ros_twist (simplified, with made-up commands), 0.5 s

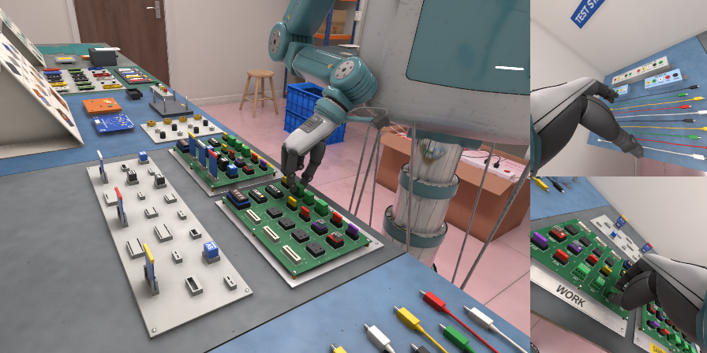R 236 -242 34, 4 -3 -100, 80 -60 5, 0, tips 14 37 124, 16 56 125, 7 45 63. L 490 114 307, 0 0 -100, -100 0 0, 96, tips 15 12 123, 21 -106 124, 4 -106 125. Base. Camera 801 -82 356, -82 -33 -47, -40 91 5

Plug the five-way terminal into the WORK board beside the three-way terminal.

right_twist: {linear: {x: -0.002, y: 0.000, z: -0.006}, angular: {x: 0.00, y: 0.00, z: 0.00}}
right_gripper: {position: 0.000}
right_thumb: {thumb_x: -0.003, thumb_y: 0.001, thumb_z: 0.000}
right_index: {index_x: 0.000, index_y: 0.000, index_z: 0.000}
right_middle: {middle_x: 0.000, middle_y: 0.000, middle_z: 0.000}
left_twist: {linear: {x: 0.000, y: 0.000, z: 0.000}, angular: {x: 0.00, y: 0.00, z: 0.00}}
left_gripper: {position: 0.096}
left_thumb: {thumb_x: 0.000, thumb_y: 0.000, thumb_z: 0.000}
left_index: {index_x: 0.000, index_y: 0.000, index_z: 0.000}
left_middle: {middle_x: 0.000, middle_y: 0.000, middle_z: 0.000}
cmd_vel: {linear: {x: 0.000, y: 0.000}, angular: {z: 0.000}}
